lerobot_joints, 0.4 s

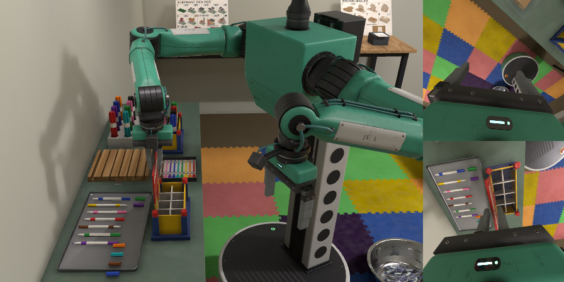R joints 94 8 -99 86 -85 82 10, 574 67 210, 0 -1 -100, -92 40 0, 18. L joints 131 89 -118 113 96 -102 25, 436 516 320, 0 0 -100, 0 -100 0, 110. Torso joints 655. Base. Camera 880 1067 850, -39 -79 -48, -90 44 0
{"right_j1.pos": 94.4, "right_j2.pos": 8.1, "right_j3.pos": -99.1, "right_j4.pos": 85.8, "right_j5.pos": -85.3, "right_j6.pos": 82.1, "right_j7.pos": 10.3, "right_grip.pos": 16, "left_j1.pos": 131.1, "left_j2.pos": 88.7, "left_j3.pos": -117.8, "left_j4.pos": 113.4, "left_j5.pos": 96.2, "left_j6.pos": -101.8, "left_j7.pos": 25.1, "left_grip.pos": 100, "t1.pos": 654.5, "forward.pos": 0.0, "left.pos": 0.0, "turn_left.pos": 0.0}

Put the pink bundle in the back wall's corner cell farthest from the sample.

{"right_j1.pos": 95.2, "right_j2.pos": 8.5, "right_j3.pos": -98.6, "right_j4.pos": 86.2, "right_j5.pos": -84.7, "right_j6.pos": 82.7, "right_j7.pos": 10.3, "right_grip.pos": 16, "left_j1.pos": 131.1, "left_j2.pos": 88.7, "left_j3.pos": -117.8, "left_j4.pos": 113.4, "left_j5.pos": 96.1, "left_j6.pos": -101.8, "left_j7.pos": 25.1, "left_grip.pos": 100, "t1.pos": 654.6, "forward.pos": 0.1, "left.pos": 0.1, "turn_left.pos": 0.0}
